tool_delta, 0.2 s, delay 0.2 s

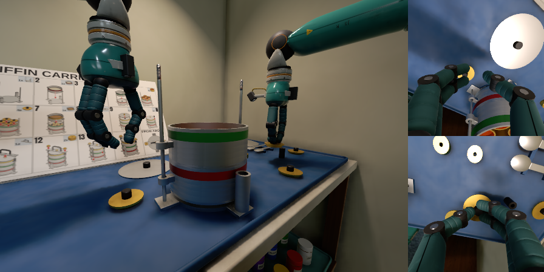R 197 70 411, 0 100 1, 61 0 79, 3, tips 0 -10 145, 12 9 146, -12 12 146. L -153 44 265, 0 100 0, 40 0 92, 20, tips 0 19 146, 12 -18 147, -12 -19 146. Base. Head -22 9. Camera 151, 0 16 99, 100 0 0

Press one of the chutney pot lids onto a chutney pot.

R482432431500500473497t500514494i500488495m500488495 L500500500500500500501t500500500i500500500m500500500 B500500500
